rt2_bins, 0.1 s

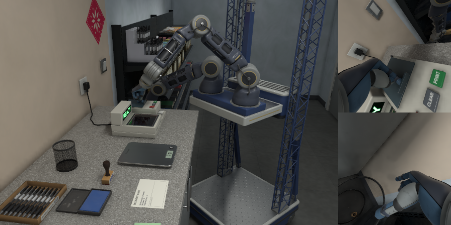R 533 -552 506, 0 0 -100, 89 -46 0, 60, tips 13 -10 103, 13 89 104, 6 36 62, -9 34 56. L 686 -166 1006, 0 0 -100, -34 94 0, 0, tips 10 -50 97, 18 -24 97, 5 -39 53, -9 -36 47. Camera 1392 1084 1522, -54 -75 -37, -81 58 -1

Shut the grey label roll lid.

0 128 128 128 128 128 128 63 128 128 128 128 128 128 128 128 128 128 128 128 129 127 136 128 128 128 255 126 140 133 126 113 135 128 127 129 128 128 130
